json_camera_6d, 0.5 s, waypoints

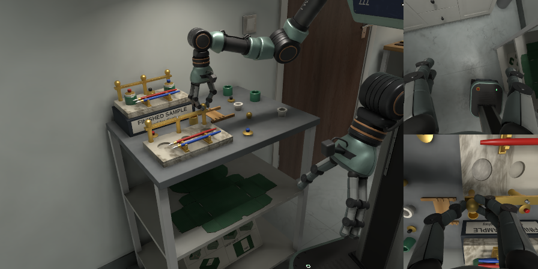R 8 -109 1142, 6 88 46, -82 31 -48, 12, tips 0 -14 145, 12 14 146, -12 16 146. L 243 139 616, -35 88 32, -29 -43 85, 126, tips 0 75 145, 12 -74 147, -12 -74 147. Base. Camera 534, -6 -88 -46
{"right": {"position": [0.008, -0.109, 1.142], "rotation": [0.569, 0.349, -0.745, -0.820, 0.310, -0.481], "gripper": 0.012, "thumb": [0.000, -0.014, 0.145], "index": [0.012, 0.014, 0.146], "middle": [-0.012, 0.016, 0.146]}, "left": {"position": [0.243, 0.139, 0.616], "rotation": [-0.891, -0.200, -0.408, -0.295, -0.430, 0.854], "gripper": 0.126, "thumb": [0.000, 0.075, 0.145], "index": [0.012, -0.074, 0.147], "middle": [-0.012, -0.074, 0.147]}, "base": [0.000, 0.000, 0.000]}

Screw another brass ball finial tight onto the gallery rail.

{"right": {"position": [0.008, -0.110, 1.140], "rotation": [-0.474, 0.438, -0.764, -0.878, -0.167, 0.449], "gripper": 0.000, "thumb": [0.000, 0.013, 0.130], "index": [0.012, -0.007, 0.137], "middle": [-0.012, -0.007, 0.136]}, "left": {"position": [0.243, 0.139, 0.616], "rotation": [-0.891, -0.199, -0.408, -0.295, -0.430, 0.853], "gripper": 0.126, "thumb": [0.000, 0.075, 0.145], "index": [0.012, -0.074, 0.147], "middle": [-0.012, -0.074, 0.147]}, "base": [0.000, 0.000, 0.000]}
